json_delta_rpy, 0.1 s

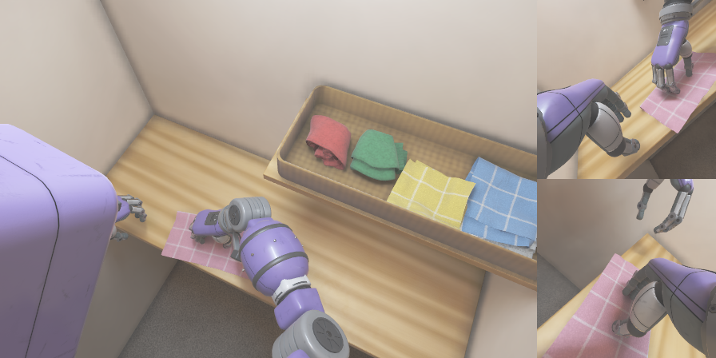R 417 106 815, 0 1 -100, -17 98 1, 46, tips 15 16 124, 21 77 126, 4 78 125, -13 78 122. L 347 272 896, 13 -3 -99, -97 20 -14, 39, tips 15 -20 124, 21 -74 125, 4 -74 126, -13 -75 122. Base. Camera 183 -213 1748, 42 26 -87, 44 -90 -5

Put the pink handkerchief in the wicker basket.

{"right": {"grip": 0.49}}
